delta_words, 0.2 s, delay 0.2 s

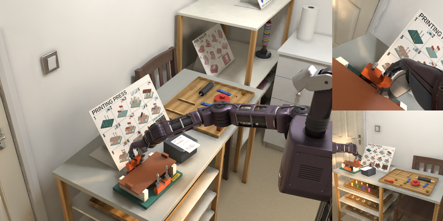R -122 1070 1246, -6 100 -3, -79 -3 62, 30, tips 13 18 105, 21 61 106, 5 61 105, -8 33 50, -18 34 45. Base. Camera 1153, 0 55 84, 100 0 0

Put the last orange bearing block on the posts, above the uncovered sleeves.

R right 11 up 44 away 8 close 1t499500500i499500500m500500501r500500504l500499503 B500500500
